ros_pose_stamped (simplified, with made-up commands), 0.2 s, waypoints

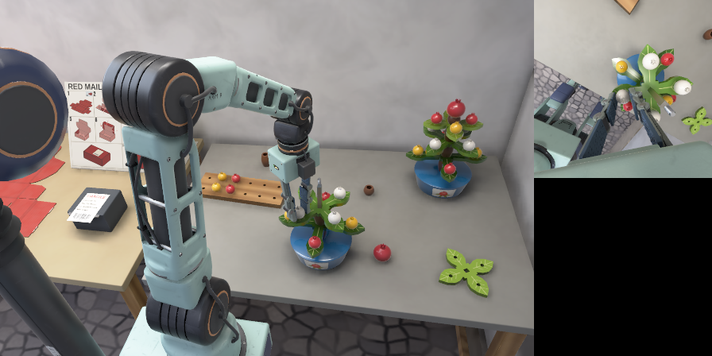R 376 -123 197, 1 0 -100, 74 -68 1, 28. Base. Camera -312 -261 890, 73 22 -64, 20 -97 -10
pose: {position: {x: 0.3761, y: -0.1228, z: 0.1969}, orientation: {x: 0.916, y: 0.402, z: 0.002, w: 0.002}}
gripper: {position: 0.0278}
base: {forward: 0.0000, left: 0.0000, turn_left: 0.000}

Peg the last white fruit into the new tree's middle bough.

pose: {position: {x: 0.3767, y: -0.1219, z: 0.1912}, orientation: {x: 0.916, y: 0.402, z: 0.003, w: 0.002}}
gripper: {position: 0.0203}
base: {forward: -0.0002, left: -0.0001, turn_left: 0.000}
